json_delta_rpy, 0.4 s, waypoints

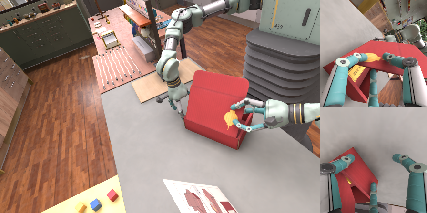R 584 -111 49, -7 16 -98, -60 -80 -9, 99, tips 0 -58 146, 50 29 147, -50 29 147. L 503 123 149, 52 -80 -30, 14 -26 95, 44, tips 0 32 146, 23 -12 146, -28 -17 146. Base. Camera 854 413 650, -22 -70 -68, -85 48 -23

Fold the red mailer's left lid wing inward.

{"right": {"position": {"x": 0.0, "y": 0.2, "z": 0.0}, "rotation": {"roll": -0.1, "pitch": 0.0, "yaw": -0.2}, "thumb": {"thumb_x": 0.0, "thumb_y": -0.1, "thumb_z": 0.8}, "index": {"index_x": 0.3, "index_y": 0.2, "index_z": 0.0}, "middle": {"middle_x": -0.9, "middle_y": -1.9, "middle_z": -1.0}}, "left": {"position": {"x": -4.7, "y": 3.2, "z": -1.5}, "rotation": {"roll": -0.1, "pitch": 0.0, "yaw": 0.0}, "grip": 0.42, "thumb": {"thumb_x": 0.0, "thumb_y": 3.9, "thumb_z": 0.0}, "index": {"index_x": 9.1, "index_y": -6.6, "index_z": 0.5}, "middle": {"middle_x": -6.7, "middle_y": -3.2, "middle_z": 1.0}}, "base": {"forward": -0.1, "left": 0.1, "turn_left": 0.0}}
